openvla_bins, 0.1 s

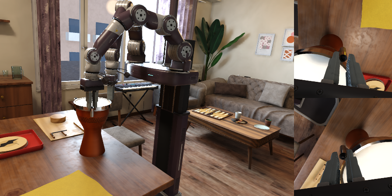R -197 -5 1128, -8 97 23, -8 22 -97, 17. L -254 32 962, -8 96 25, -74 11 -67, 18. Base. Camera 575, 8 -97 -24

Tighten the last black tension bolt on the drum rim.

128 127 128 132 86 119 47 128 128 128 132 87 117 48 128 128 128
